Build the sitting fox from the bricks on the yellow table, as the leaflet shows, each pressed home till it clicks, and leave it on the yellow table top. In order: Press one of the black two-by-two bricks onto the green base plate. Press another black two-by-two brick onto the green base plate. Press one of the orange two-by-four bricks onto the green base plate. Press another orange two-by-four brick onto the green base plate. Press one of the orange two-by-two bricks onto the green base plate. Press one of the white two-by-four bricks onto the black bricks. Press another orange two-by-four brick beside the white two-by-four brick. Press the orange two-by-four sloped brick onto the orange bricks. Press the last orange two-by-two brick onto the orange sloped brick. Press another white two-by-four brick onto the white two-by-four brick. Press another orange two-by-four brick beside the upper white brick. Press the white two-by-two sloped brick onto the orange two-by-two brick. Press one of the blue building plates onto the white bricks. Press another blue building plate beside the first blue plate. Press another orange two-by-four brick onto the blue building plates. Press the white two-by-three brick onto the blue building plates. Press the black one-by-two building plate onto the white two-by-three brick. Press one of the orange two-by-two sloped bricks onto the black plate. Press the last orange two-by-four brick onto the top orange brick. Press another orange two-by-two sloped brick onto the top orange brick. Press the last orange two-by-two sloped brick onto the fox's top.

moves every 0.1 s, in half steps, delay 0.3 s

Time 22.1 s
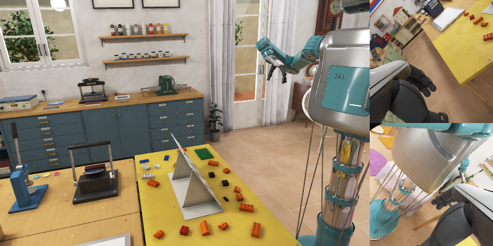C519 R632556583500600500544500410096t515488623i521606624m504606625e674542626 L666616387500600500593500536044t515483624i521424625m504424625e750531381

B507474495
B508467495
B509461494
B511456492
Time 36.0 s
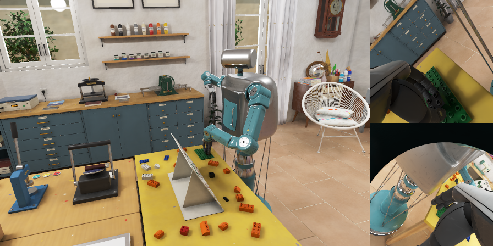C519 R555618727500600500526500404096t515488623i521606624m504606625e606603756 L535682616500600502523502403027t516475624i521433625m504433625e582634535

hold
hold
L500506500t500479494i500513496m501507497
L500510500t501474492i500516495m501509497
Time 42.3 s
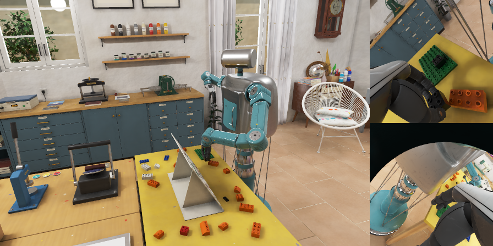C519 R555618727500600500526500404096t515488623i521606624m504606625e606603756 L529676590500600500525500403027t515474624i521433625m504432625e586623520

L492510569501498502500
L495510535501498502500
L499504513
hold
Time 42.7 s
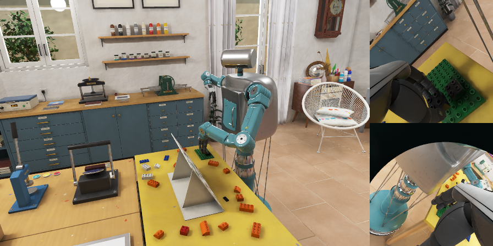C519 R555618727500600500526500404096t515488623i521606624m504606625e606603756 L527677613500600500527500404027t515474624i521433625m504432625e576631534

hold
hold
L501504497503504501500
L501508497504506499500
L502514499
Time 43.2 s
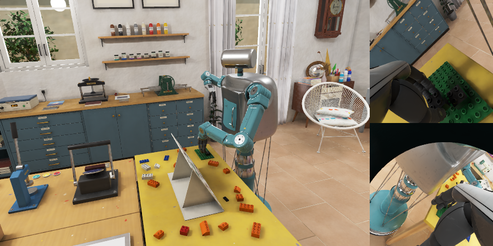C519 R555618727500600500526500404096t515488623i521606624m504606625e606603756 L526677614500600500528500404027t515474624i521433625m504432625e576631535

L502520499
L503520501
L504516499
L502512499
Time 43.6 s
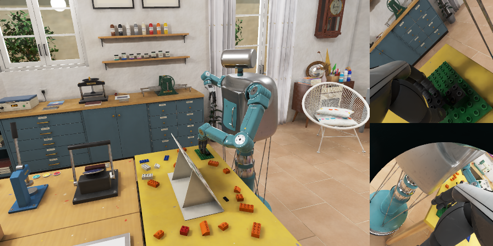C519 R555618727500600500526500404096t515488623i521606624m504606625e606603756 L527679613500600502525502403027t515474624i521433625m504432625e577632535

L498508501
L498506501
L500506500
L500504500
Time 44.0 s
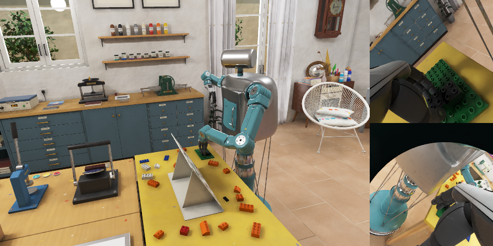C519 R555618727500600500526500404096t515488623i521606624m504606625e606603756 L527682613500600502525502403027t515474624i521433625m504432625e577632535

hold
hold
L500506500t501480494i500514495m500507498
L500510500t501475492i500517494m500508497
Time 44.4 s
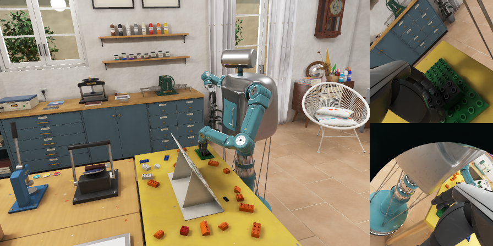C519 R555618727500600500526500404096t515488623i521606624m504606625e606603756 L527683613500600502525502403027t515474624i521433625m504432625e578633536

L500514500t501474491i500518494m500509497
L502516499
L502520499t502473491m500508498
L502522499
hold
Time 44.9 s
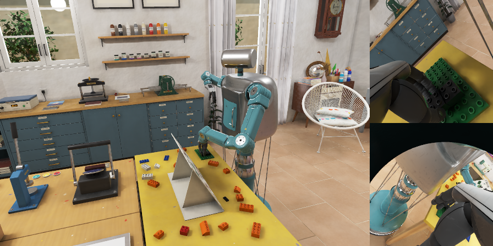C519 R555618727500600500526500404096t515488623i521606624m504606625e606603756 L527684614500600502525502403026t515474624i522434625m504433624e578633536

hold
hold
L502510499
L502500499t502479494i499513496m500506498
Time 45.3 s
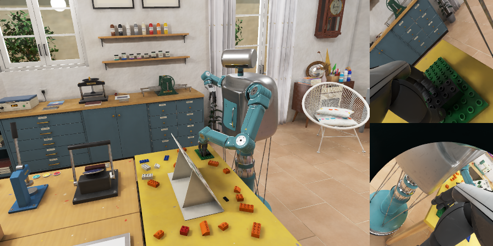C519 R555618727499600500526500404096t515488623i521606624m504606625e606603756 L527684614500600502525502403025t515474624i522434625m504434624e578633536

L502500499t501493498i500504499m500502499
Lt500501500i500499500m500500499
Lt500501500m500499500
Lt500502500i500499500m500499500
Lt500502500i500498500m500498500
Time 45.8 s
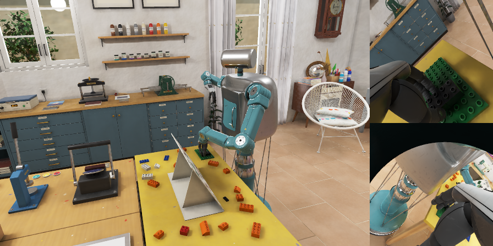C519 R555618727500600500526500404096t515488623i521606624m504606625e606603756 L527684614500600502525502403027t516475624i522433625m504433625e578633536

Lt500503500i500497500m500496500
Li500497500m500497500
Lm500498500
Li500498500m500499500
L501496497t500502500i499496500m500497500
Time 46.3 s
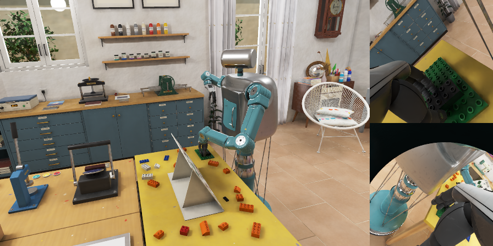C519 R555618727500600500526500404096t515488623i521606624m504606625e606603756 L527684613500600502525502403034t515479624i522430625m504429624e578633536

L503476486500498500500t500508500i499491500m500491501
L508458470500494500500t500513500i500487500m500486501
L519466433500486500500t500517500i500484500m500483500
L530486399500478500500i500488500m500488500
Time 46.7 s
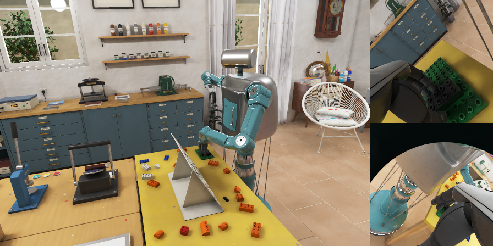C519 R555618727500600500526500404096t515488623i521606624m504606625e606603756 L527682612500600502526502403042t515482624i521424625m504425625e578632535

L536498380499474498500
L536502377499474498500
L537502377499474498500
L535502376500474500500
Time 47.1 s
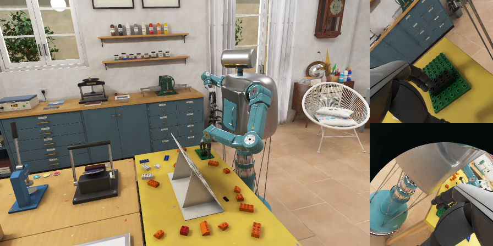C519 R555618727500600500526500404096t515488623i521606624m504606625e606603756 L533678594500600502539501408074t515498624i521408625m504408625e591625521

L535502376500474500500
L536500377499474498500
L537500377499476498500
L535502378500476500500
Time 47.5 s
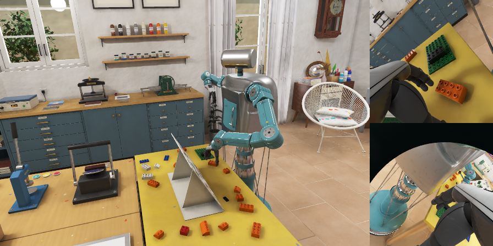C519 R555618727500600500526500404096t515488623i521606624m504606625e606603756 L540678568500600502556501417076t515499624i521408625m504408625e609610508

L535502378500474500500
L536502377499474498500
L536502377499474498500
L537500377500474500500
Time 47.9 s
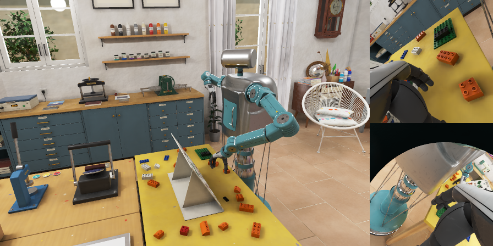C519 R555618727500600500526500404096t515488623i521606624m504606625e606603756 L548678542500600502570501428076t515499624i521408625m504408625e620592503

L535500378500474500500
L535500378500474500500
L535500378498474501500
L533500382498476501500
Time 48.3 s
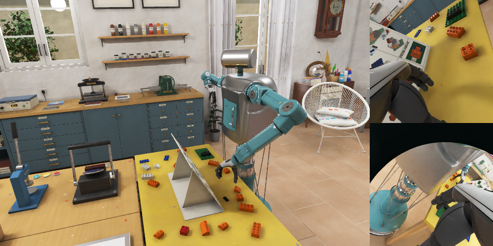C519 R555618727500600500526500404096t515488623i521606624m504606625e606603756 L556678516500600501582500443076t515499624i521408625m504408625e623579502

L526500414500482500500
L515502448500488500500
L510502466499492498500
L508500470499494498500
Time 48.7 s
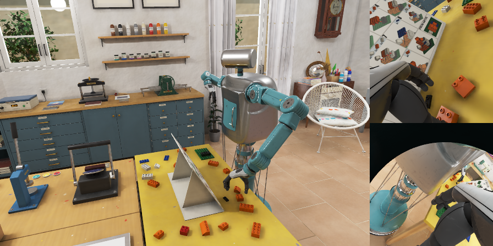C519 R555618727500600500526500404096t515488623i521606624m504606625e606603756 L562678493500600501590501457076t515499624i521408625m504408625e624577502

L509500467500494500500
L509500467498492501500
L509500467498492501500
L509500472500494500500
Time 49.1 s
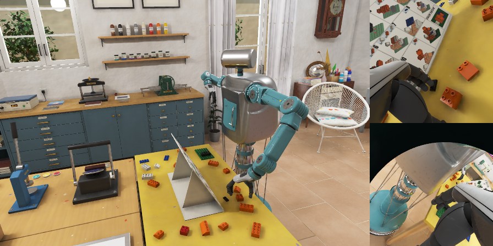C519 R555618727500600500526500404096t515488623i521606624m504606625e606603756 L564678486500600501592500462076t515499624i521408625m504408625e624578502

Re499500498 L507500475500494500500e506512501
L507500478e503508501
L505498479498496501500e501504502
L508498480500496500500e498502501
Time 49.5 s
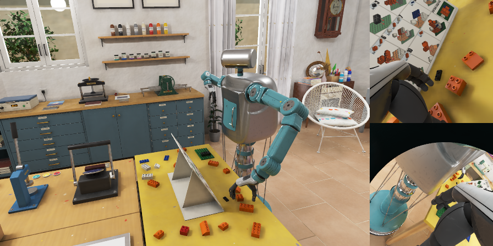C519 R555618727500600500526500404096t515488623i521606624m504606625e606603756 L566678480501600500594499466076t515499624i521408625m504408625e624580502

L505500479500496500500e497504499
L505500482500496500500e497502499
L503500491e500500500
Le502502503
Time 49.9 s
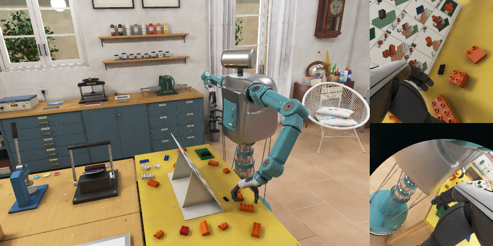C519 R555618727500600500526500404096t515488623i521606624m504606625e606603756 L568678476500600500595500469076t515499624i521408625m504408625e624581502

hold
hold
hold
hold
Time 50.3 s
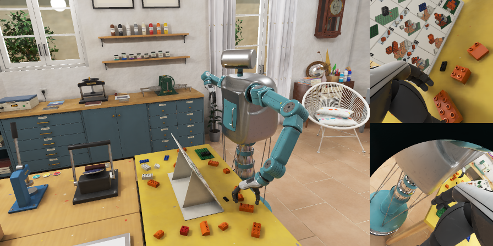C519 R555618727500600500526500404096t515488623i521606624m504606625e606603756 L568678474500600500595500470076t515499624i521408625m504408625e625582502

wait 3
L500498490500492500500
L500498483500482500500
L501498480500478500500
L501500477500472500500
L502500467500458500500
